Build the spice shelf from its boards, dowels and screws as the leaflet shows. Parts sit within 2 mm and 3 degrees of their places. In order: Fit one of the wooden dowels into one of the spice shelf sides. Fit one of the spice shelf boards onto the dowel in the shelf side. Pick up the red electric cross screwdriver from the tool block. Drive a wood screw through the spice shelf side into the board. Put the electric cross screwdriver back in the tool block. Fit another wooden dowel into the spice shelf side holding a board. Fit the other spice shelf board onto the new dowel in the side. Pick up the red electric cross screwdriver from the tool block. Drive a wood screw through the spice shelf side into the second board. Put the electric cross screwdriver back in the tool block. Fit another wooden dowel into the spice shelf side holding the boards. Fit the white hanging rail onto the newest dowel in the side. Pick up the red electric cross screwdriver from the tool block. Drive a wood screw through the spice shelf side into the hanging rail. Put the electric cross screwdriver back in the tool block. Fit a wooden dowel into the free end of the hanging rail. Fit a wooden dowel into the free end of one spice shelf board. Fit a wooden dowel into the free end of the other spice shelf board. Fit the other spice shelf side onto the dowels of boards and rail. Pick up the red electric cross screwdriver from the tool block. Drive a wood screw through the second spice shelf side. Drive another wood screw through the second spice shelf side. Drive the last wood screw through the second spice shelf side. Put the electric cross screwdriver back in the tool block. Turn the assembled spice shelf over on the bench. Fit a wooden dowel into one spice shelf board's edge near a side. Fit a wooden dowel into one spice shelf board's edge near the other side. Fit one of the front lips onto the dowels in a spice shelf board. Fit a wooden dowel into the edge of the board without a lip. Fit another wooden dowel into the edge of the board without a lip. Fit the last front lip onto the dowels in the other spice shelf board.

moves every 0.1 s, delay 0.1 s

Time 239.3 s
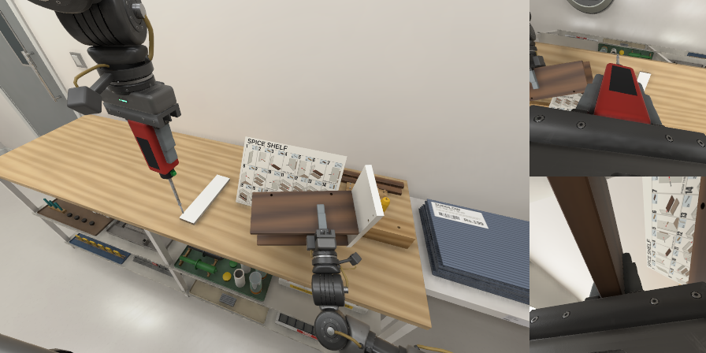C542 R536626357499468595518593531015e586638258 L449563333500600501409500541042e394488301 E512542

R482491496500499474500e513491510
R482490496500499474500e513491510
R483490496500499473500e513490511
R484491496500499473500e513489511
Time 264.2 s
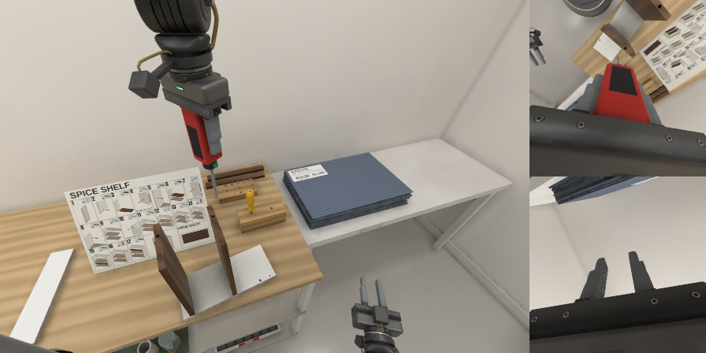C542 R576668322521500598402500521032e600642215 L470560337500600501421499561042e413484307 E512542

B511499455
R499499500 L499498498 B508499465
L498498498 B506499475
B504500487
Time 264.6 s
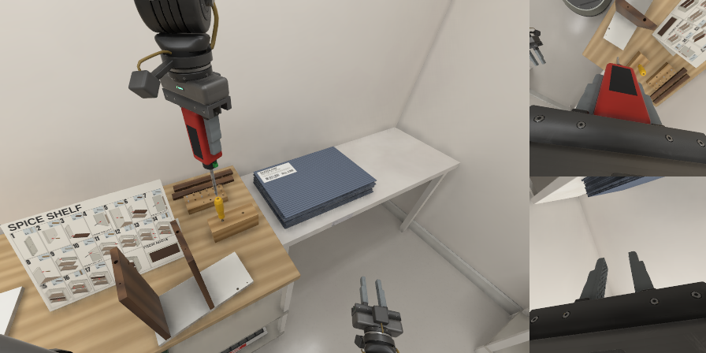C542 R576668322521500598402500521032e600642215 L470560337500600501421499561042e413484307 E512542

R498499500 L497499498
hold
hold
hold
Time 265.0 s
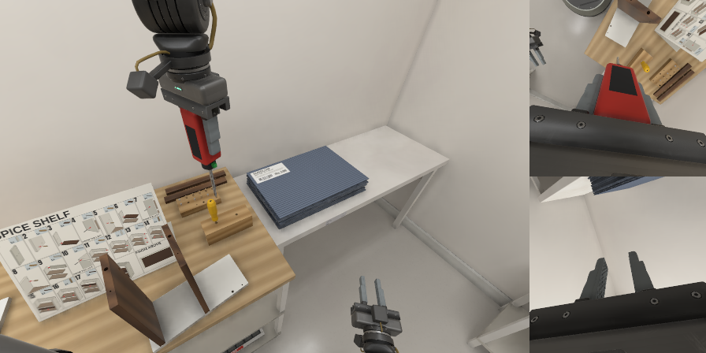C542 R576668322521500598402500521032e600642216 L469560337500600501421499561042e413484307 E512542

hold
hold
hold
hold
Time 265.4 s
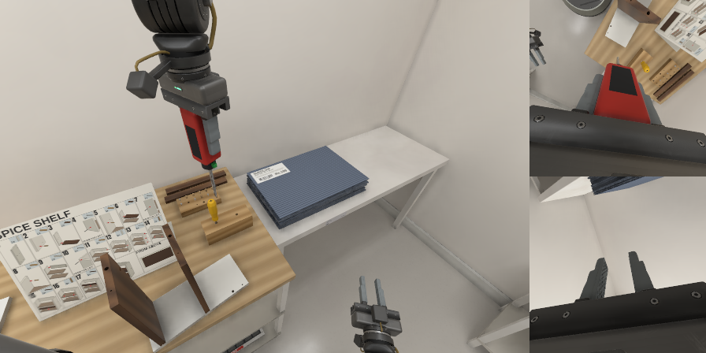C542 R576668322521500598402500521032e600642216 L469560337500600501421499561042e413484307 E512542

hold
L500505505500501500500
L501514513500502500500
L501526525500503500500
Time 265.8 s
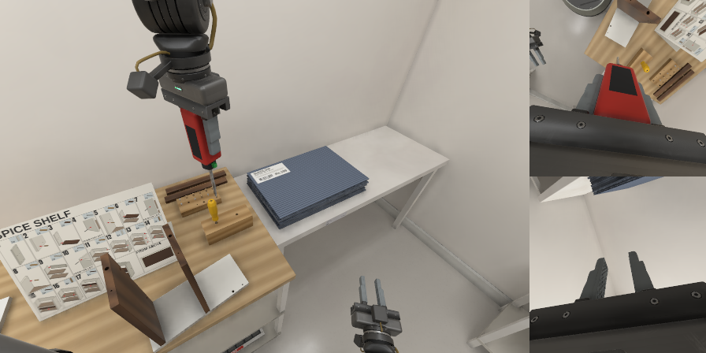C542 R576668322521500598402500521032e600642216 L469561338500600501421499562042e413485308 E512542

L501535535500504500500
L501541543500506500500
L501544547500506500500e518526527
L501545546501506500500e519527526
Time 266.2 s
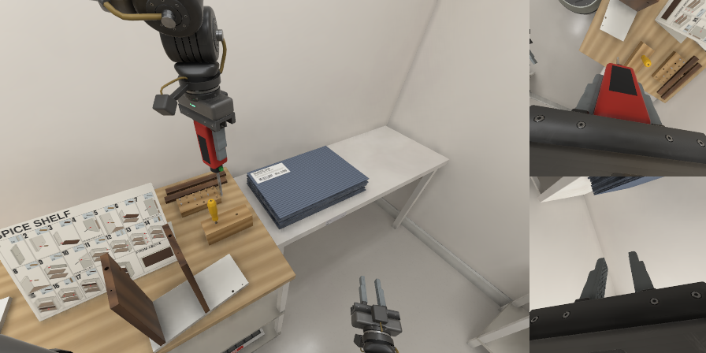C542 R576668322521500598402500521032e600642215 L470577353500600500426500567042e419495320 E512542

L502544543501506500500
L502544540501506500500e515537527
L501546538501506500500e514542527
L500549535501506500500e512545525
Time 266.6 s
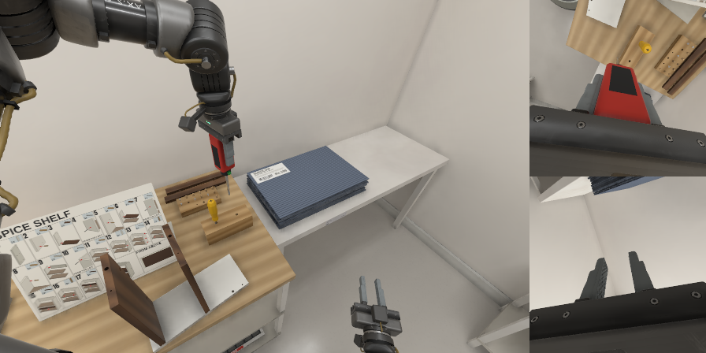C542 R576668322521500598402500521032e600642216 L470593368500600500431500573042e425506328 E512542

L500551533501506500500
L501555530501506499500e515548520
L501557526501506499500e516551518
L501558520501506500500e512552514
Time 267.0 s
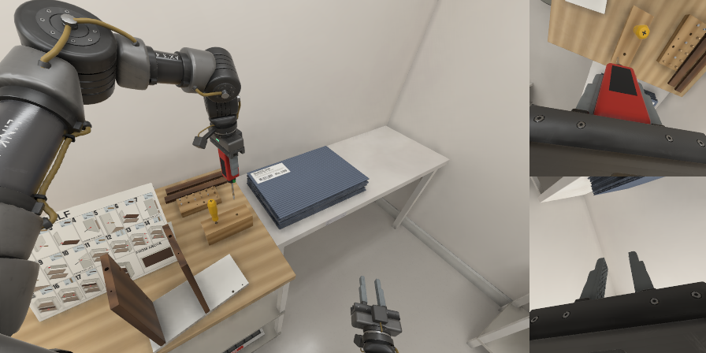C542 R576668322521500598402500521032e600642215 L471617383501600501438500579042e432530339 E512542

L501553515501505500500
L500542509500504500500
L500527505500503500500
L500512502
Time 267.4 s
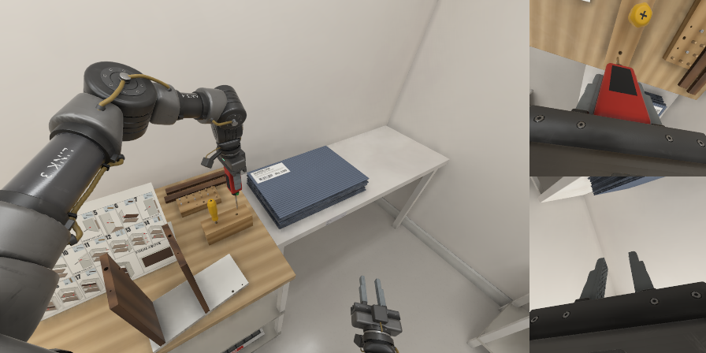C542 R576668322521500598402500521032e600642215 L471636388500600500443500582042e436542341 E512542

hold
hold
hold
hold
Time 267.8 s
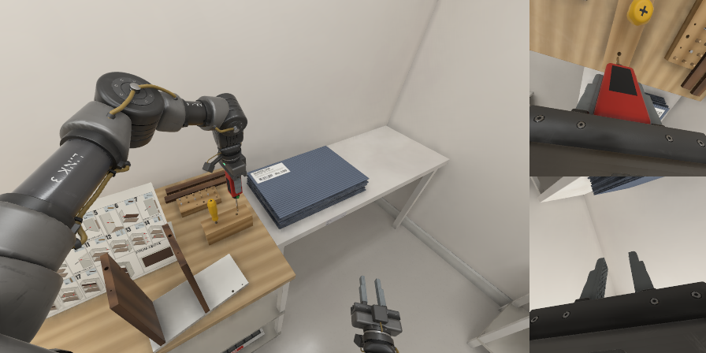C542 R576668322521500598402500521032e600642215 L471639389500600501444500583042e437545342 E512542

hold
hold
L501498498
hold
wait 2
